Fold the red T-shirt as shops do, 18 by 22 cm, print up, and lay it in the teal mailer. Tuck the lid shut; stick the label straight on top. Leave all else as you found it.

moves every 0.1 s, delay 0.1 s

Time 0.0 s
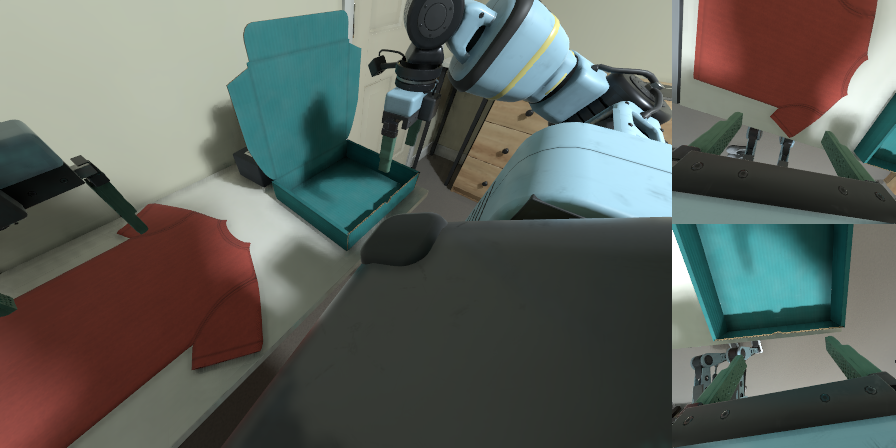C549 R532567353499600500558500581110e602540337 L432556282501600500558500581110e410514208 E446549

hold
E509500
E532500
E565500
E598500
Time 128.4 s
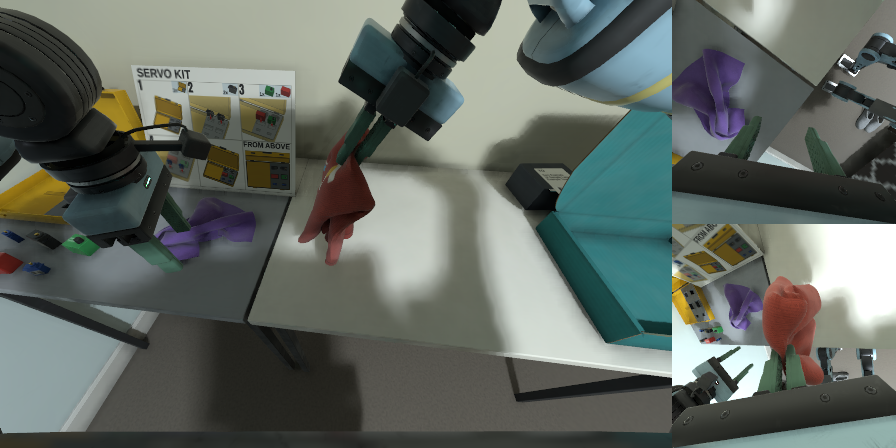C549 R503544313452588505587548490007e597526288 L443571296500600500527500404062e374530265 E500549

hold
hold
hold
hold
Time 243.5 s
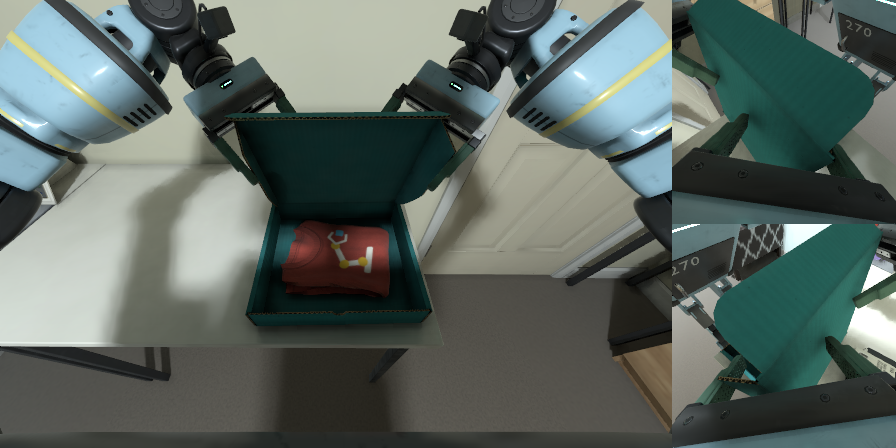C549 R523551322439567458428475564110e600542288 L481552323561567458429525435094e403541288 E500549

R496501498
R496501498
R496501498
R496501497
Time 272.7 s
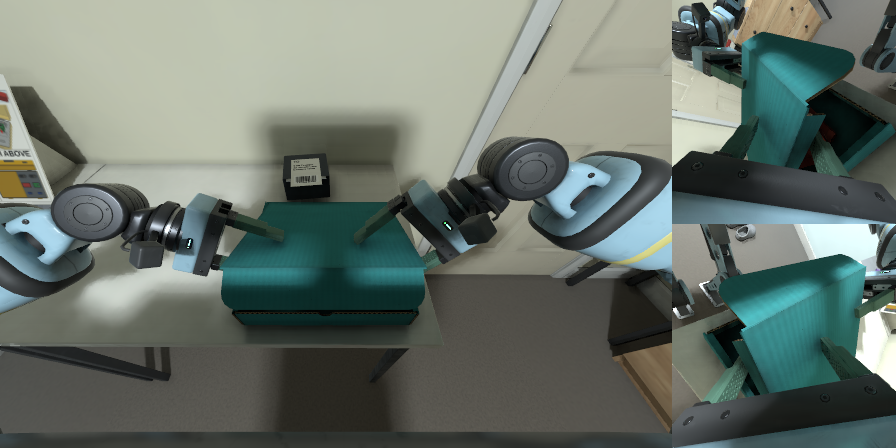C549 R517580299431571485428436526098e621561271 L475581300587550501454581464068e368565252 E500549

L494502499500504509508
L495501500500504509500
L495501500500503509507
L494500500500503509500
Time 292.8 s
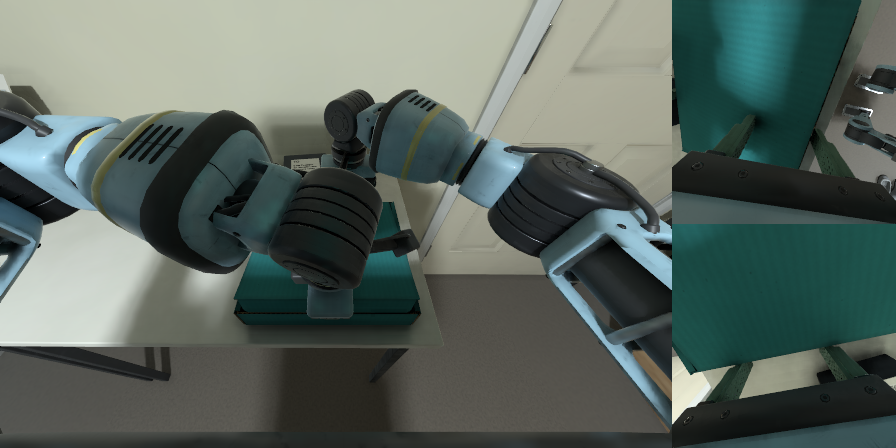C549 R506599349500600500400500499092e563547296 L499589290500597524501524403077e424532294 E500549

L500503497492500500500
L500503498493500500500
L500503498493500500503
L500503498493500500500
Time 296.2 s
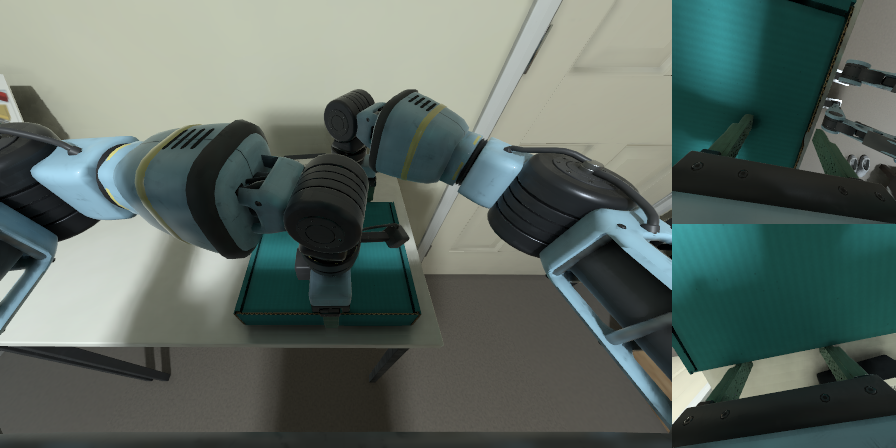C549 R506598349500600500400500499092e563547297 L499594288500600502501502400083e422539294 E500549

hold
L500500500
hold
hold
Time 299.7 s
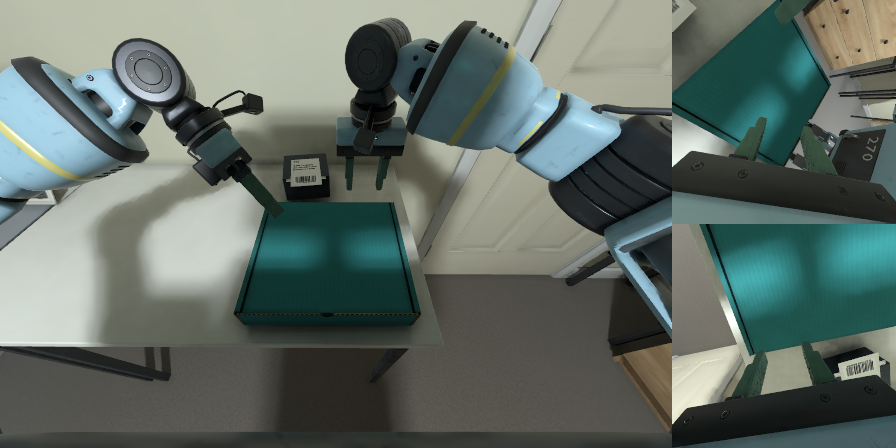C549 R514575338500600500400500499048e576537296 L475569316559577474539445426048e389547280 E500549

R505499489e509496499 L487496520491489489500
R504499492500500500497e509494498 L488498520491489489497
R502499495e503495500 L489499520491489490500
R501499497 L490501520491489490497
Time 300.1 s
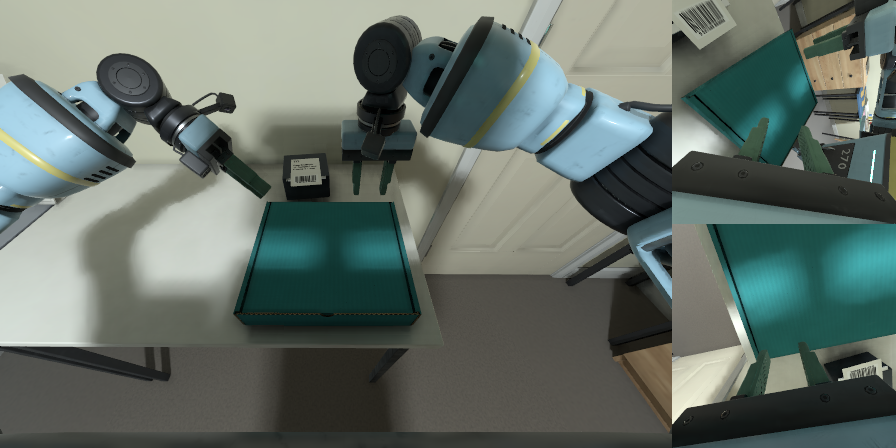C549 R516574334500600500400500499040e580536295 L470568325574563476540430441042e386551277 E500549

L490503519492490490500e497508496
L490505519492490490500
L491506519492490490500
L491508519491490491495
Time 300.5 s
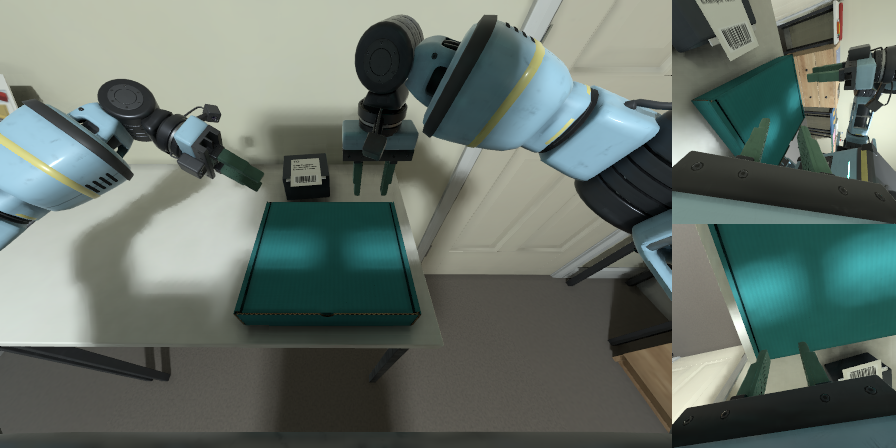C549 R516574333499600500400499499040e581535295 L465569334586548481537417457039e385555275 E500549

L492509519491489491500
L494510519492489490500
L495510518492490490500
L496510518492490490497
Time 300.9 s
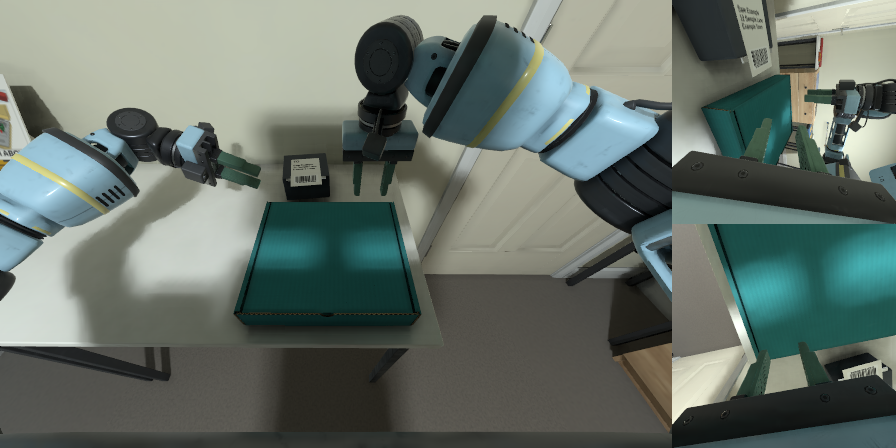C549 R516574333500600500400500499040e581535295 L462573342594533490529408474034e385561274 E500549

L498510518493491492500
L500511517494493493500
L501511517495493493500e511515503
L502513517495493494497e513518503
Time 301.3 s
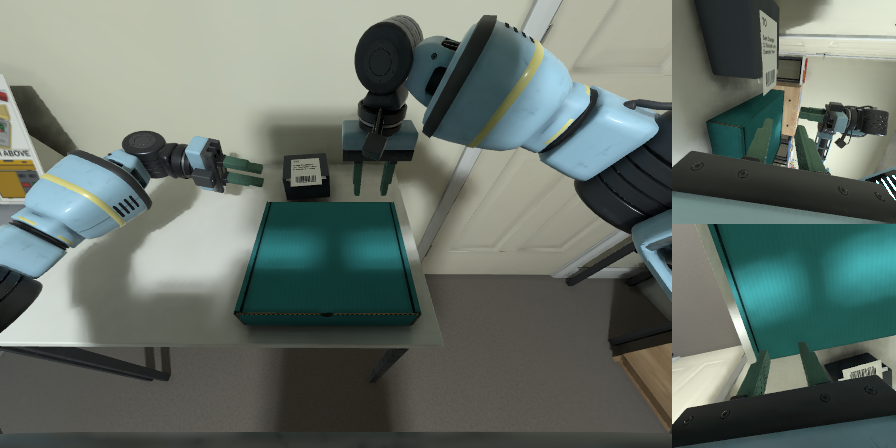C549 R516574333500600500400500499040e581535295 L461578350598520499520403487031e388567275 E500549

L502513515494493494500
L503512512495494494500
L503510507496495495500
L504510503497496497500
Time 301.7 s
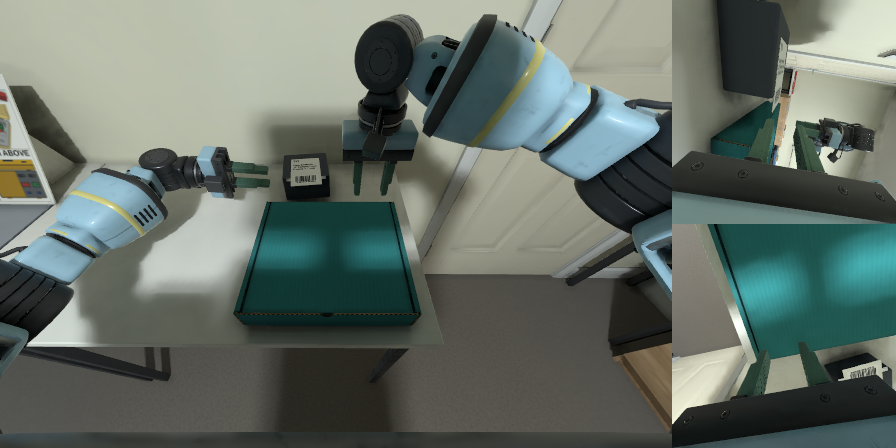C549 R516574333500600500400500499040e581535294 L462583355599512507512401496028e393574276 E500549

L504508501498497498500e504511497
L504507501499498498500e506512497
L503506501499499499500
L503506501499499499500
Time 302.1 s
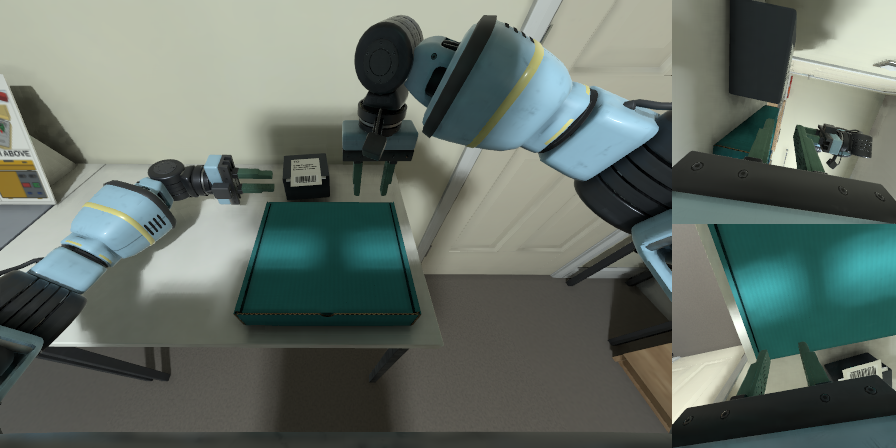C549 R516574333500600500400500499040e581535295 L463587356599509511509400499028e395578274 E500549

L503504501499499499500
L503504500499499499500
L502503500
hold
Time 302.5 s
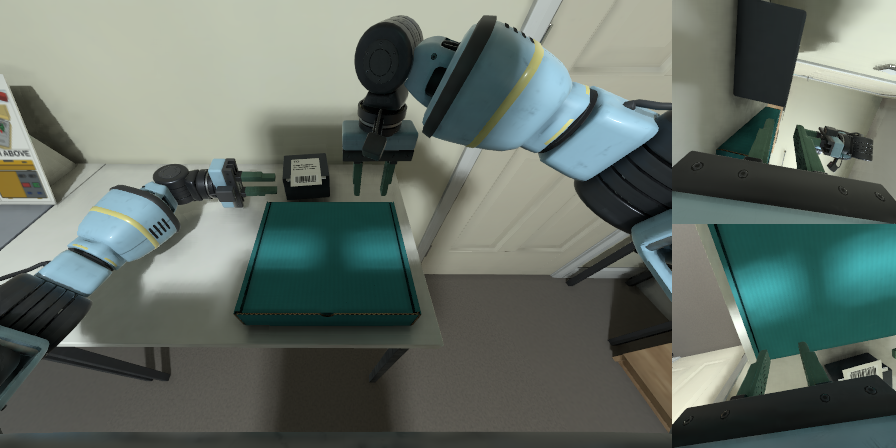C549 R516574333500600500400500499040e581536295 L465589356599508512507400501028e396580274 E500549

L501501501
hold
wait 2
L501500500
L503501500
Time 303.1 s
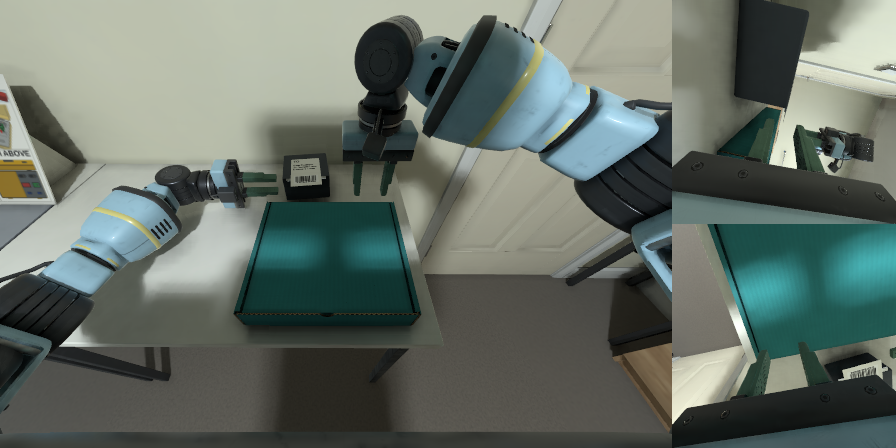C549 R516574333500600500400500499040e581535295 L465589356599507512507400501028e396580274 E500549

L505501500
L506501500500499500500
L506501500
L505501501
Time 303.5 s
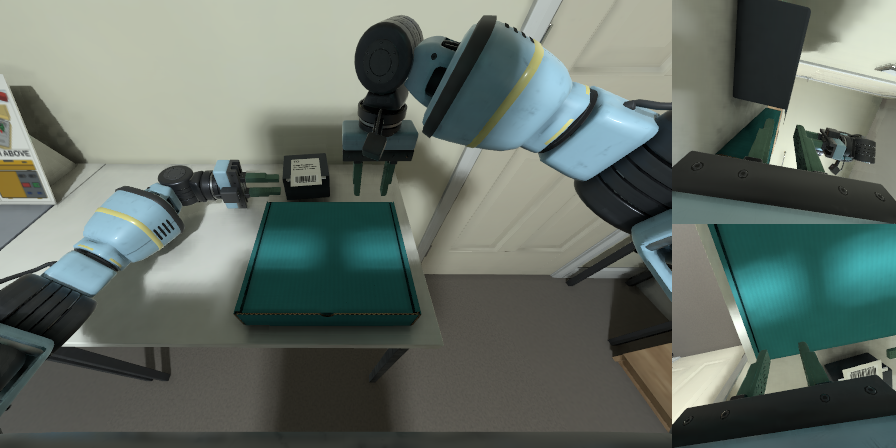C549 R516574333500600500400500499040e581535294 L467589356599508513507400501028e397581274 E500549

L505500501500500500497
L506500501
L506501500
L506501501
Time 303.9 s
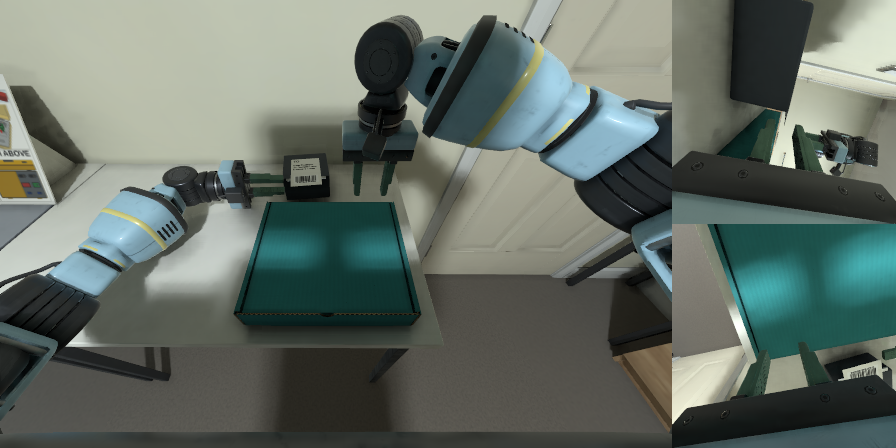C549 R516574333500600500400500499040e581535294 L469590357599507513507400501025e398581275 E500549

L506501501
L505500501
L505500500500500500497
L506500501500500500497
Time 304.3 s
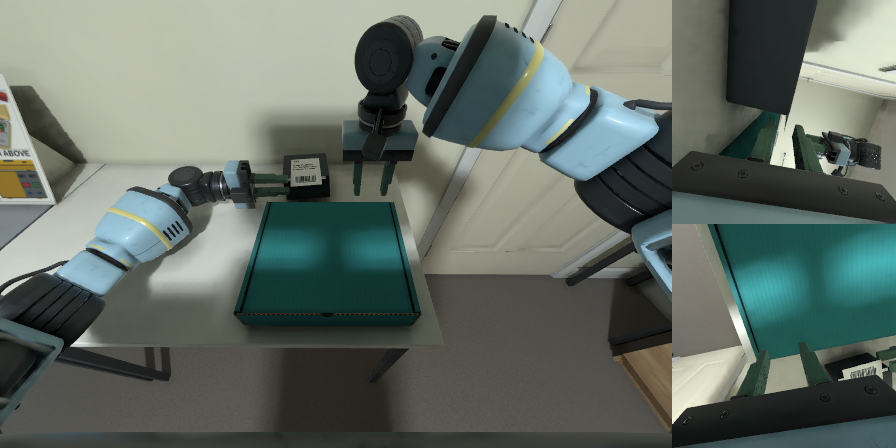C549 R516574333500600500400500499040e581535294 L472590357599508513507400501025e399582275 E500549

L506501501
L506500501
L506500500
L505500500
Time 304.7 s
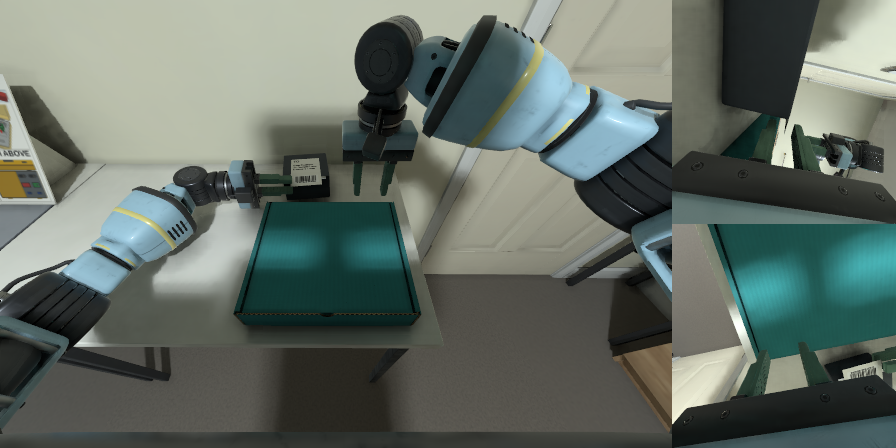C549 R516574333500600500400500499040e581535294 L474590357599508513507400501022e400582276 E500549

L505501501
L505501501
L506500501500500500497
L506500501
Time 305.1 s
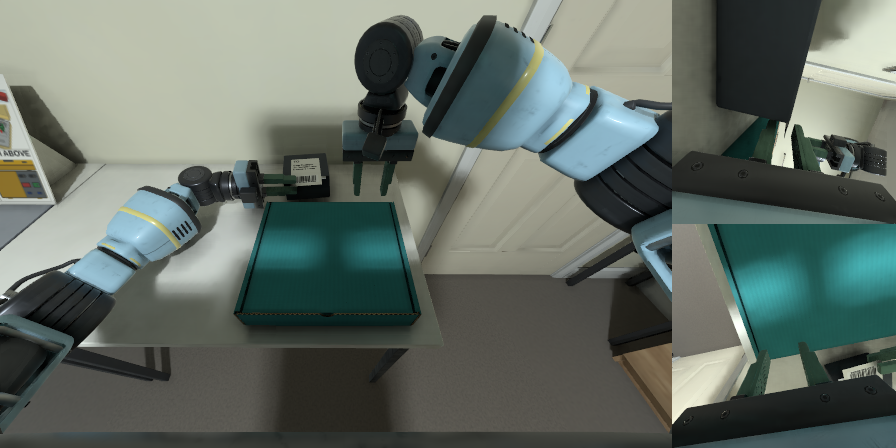C549 R516574333500600500400500499040e581535294 L477590358599508513507400501022e402582276 E500549

L505500501
hold
hold
hold
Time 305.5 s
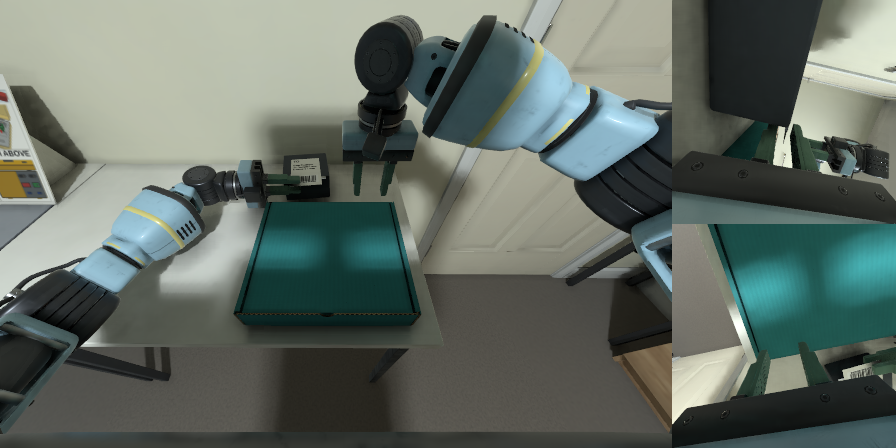C549 R516574333500600500400500499040e581535295 L479590358599508513507400501019e403582277 E500549

hold
hold
L500500500500500500481
hold
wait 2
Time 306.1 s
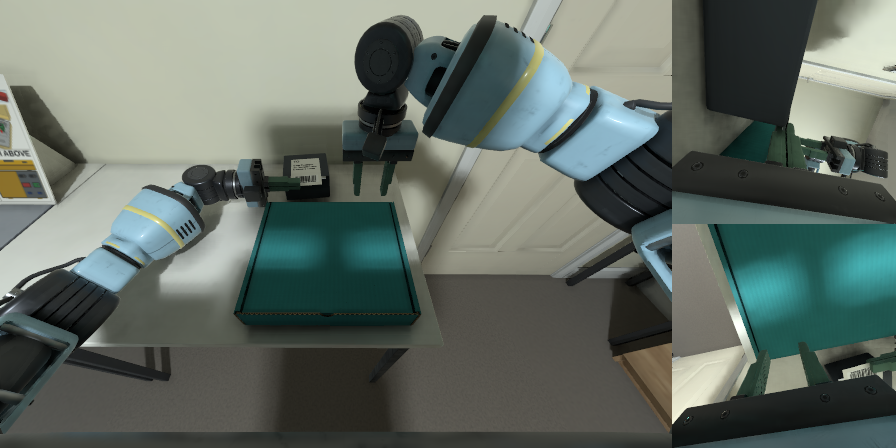C549 R516574333500600500400500499040e581536295 L479590358599507513507400501000e403582277 E500549

hold
hold
hold
L500503499
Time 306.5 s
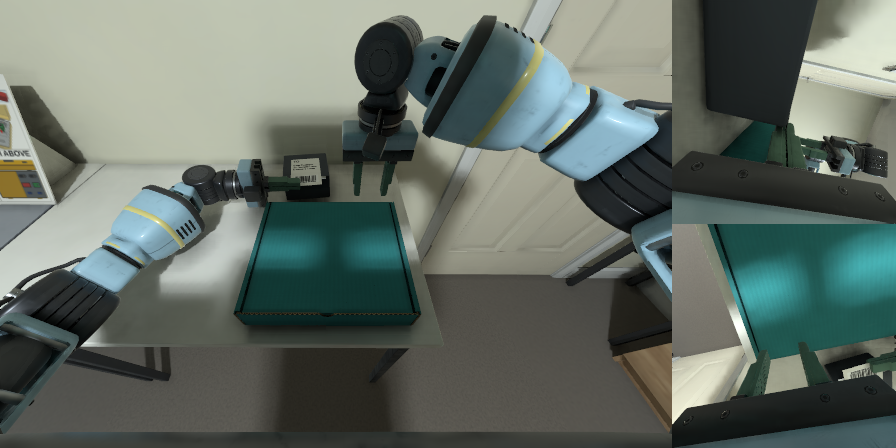C549 R516574333500600500400500499040e581536295 L479590358599507513507400501000e403582277 E500549

L500502497
L500502495
L501501493
L500499499500500500500
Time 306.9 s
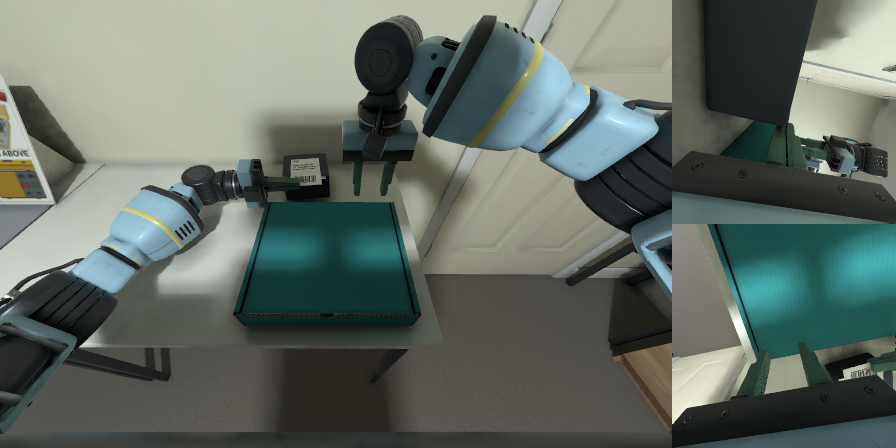C549 R516574333500600500400500499040e581535294 L479589358599507513507400501000e402582276 E500549

hold
hold
hold
hold
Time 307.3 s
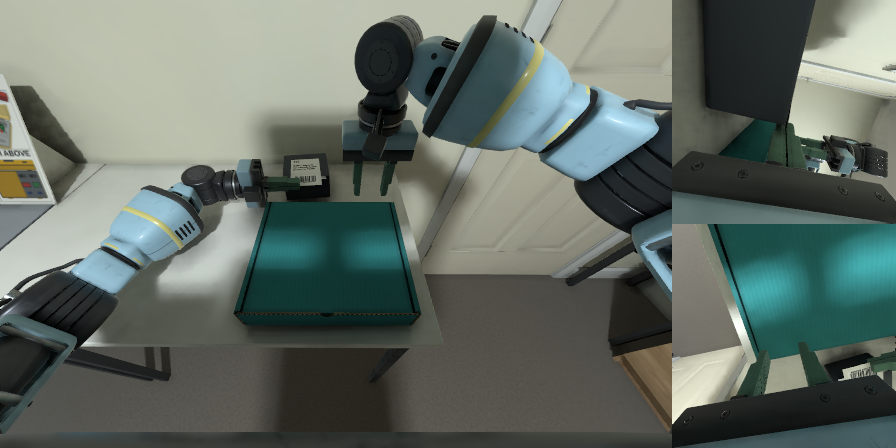C549 R516574333500600500400500499040e581535294 L479589358599507513507400501000e402583276 E500549

L500500500
hold
hold
L500499499
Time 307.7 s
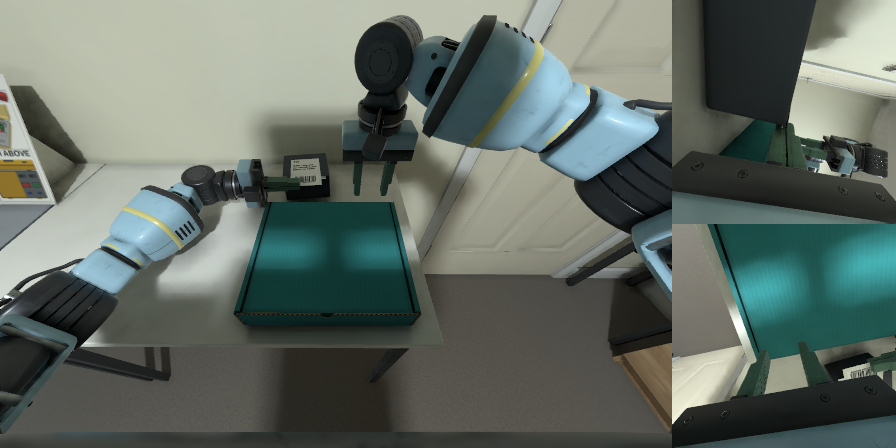C549 R516574333500600500400500499040e581535294 L479589358599507513507400501000e402583277 E500549

hold
L500499498
hold
L500499499
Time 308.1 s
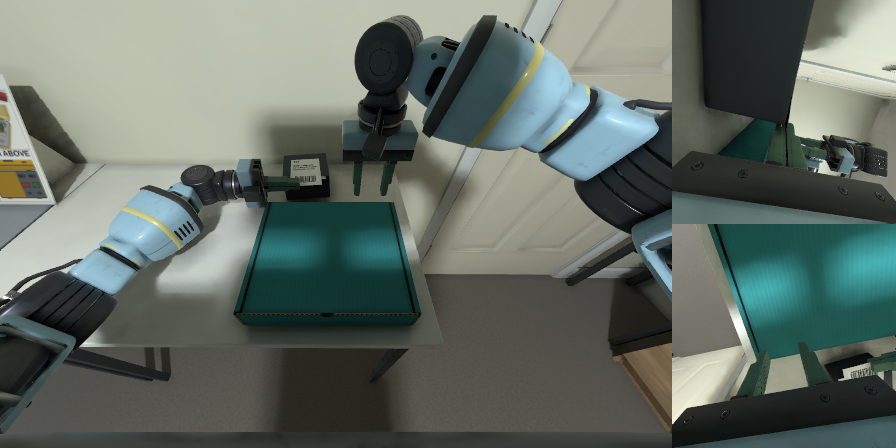C549 R516574333500600500400500499040e581535294 L479589357599507513507400501000e402583276 E500549

L500499499
hold
L500499499
L500499499
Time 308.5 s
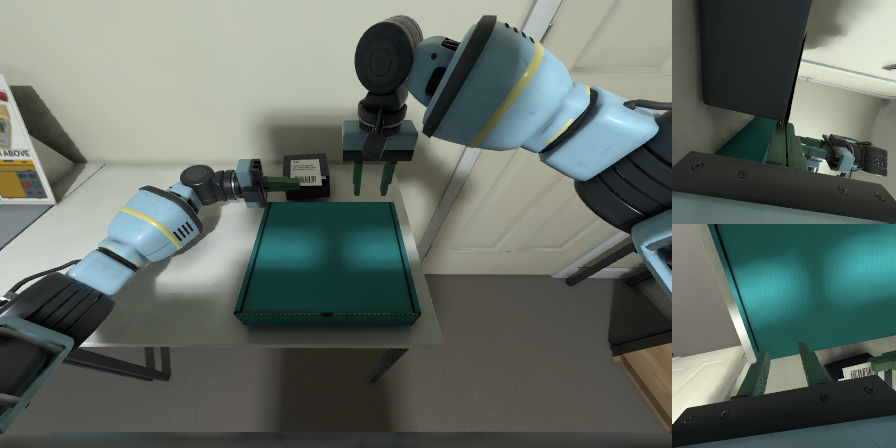C549 R516574333500600500400500499040e581535295 L479589357599507513507400501000e401583276 E500549

L500499498
L500499498
L500498499
L500499499
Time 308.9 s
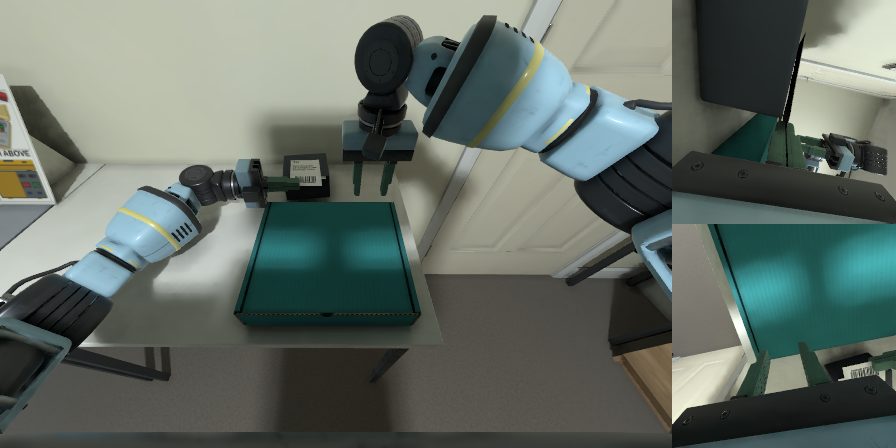C549 R516574333500600500400500499040e581535295 L479588356599507513507400501000e401583275 E500549

L500499499
L500499498
hold
hold
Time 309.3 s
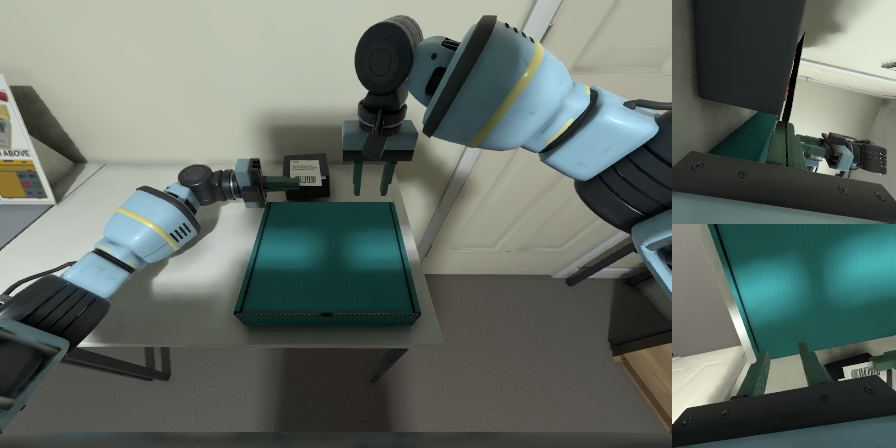C549 R516574333500600500400500499040e581535295 L479588356599507513507400501000e400583275 E500549

hold
L501500500e499497501
Le495491503
Le492486504
Le492485504
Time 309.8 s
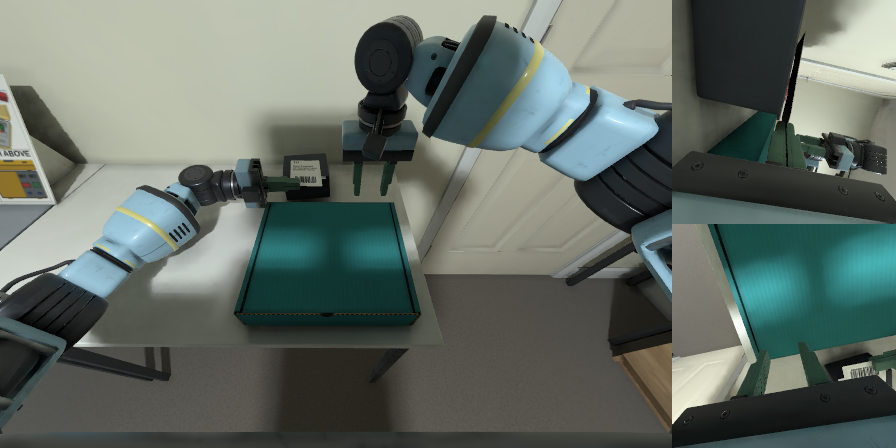C549 R516574333500600500400500499040e581536295 L479588355599507513507400501000e399581276 E500549

L500499500e493485504
Le494485504
Le495485504
Le495485504
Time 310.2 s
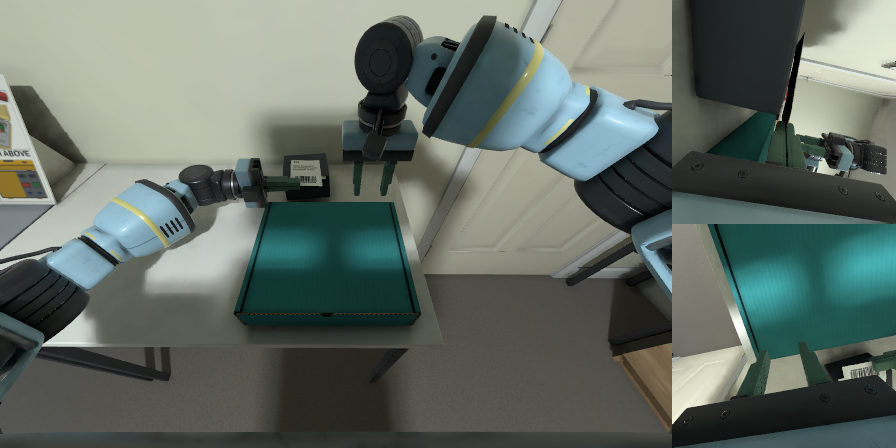C549 R516574333500600500400500499040e581536295 L479588356599507513507400501000e396575277 E500549

hold
hold
hold
L500498498
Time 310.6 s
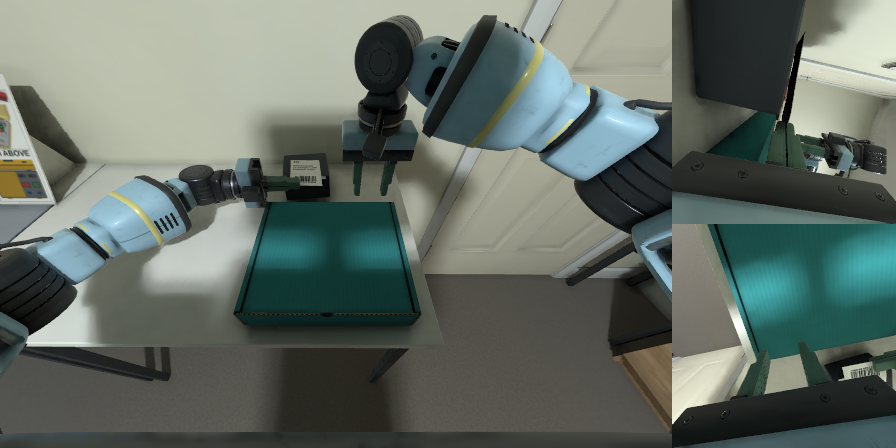C549 R516574333500600500400500499040e581535294 L479587356599507513507400501000e395571278 E500549

L499496495
L499493492500501500500
L500492487e491504492
L499492482500502500500e489508488
